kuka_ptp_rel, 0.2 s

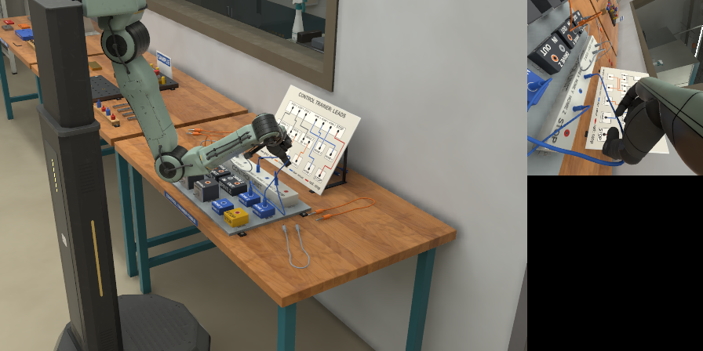R joints 47 13 111 59 -106 -101, 527 -207 169, 56 -5 -82, 30 94 15, 13, tips 22 33 129, 23 79 130, 8 52 90, -13 48 80. Torso joints 615. Base. Camera -587 -1844 1078, 48 76 -44, 85 -53 1

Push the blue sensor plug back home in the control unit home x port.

PTP_REL {A1 0.29, A2 5.17, A3 -6.23, A4 -3.62, A5 -1.74, A6 4.79}
GRIP(14.0)
